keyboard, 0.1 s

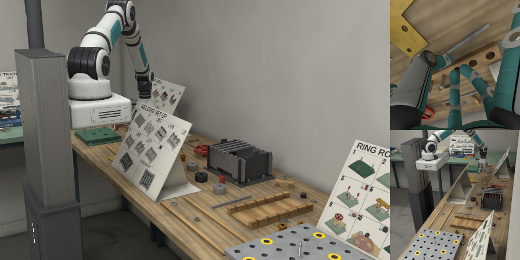R -234 559 2022, 0 100 -1, 80 0 60, 16, tips 0 -16 147, 110 -35 132, 10 12 147, -10 12 147, -110 -36 132. Base. Camera 654, 0 27 96, 100 -1 0

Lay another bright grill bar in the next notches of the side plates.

> f18
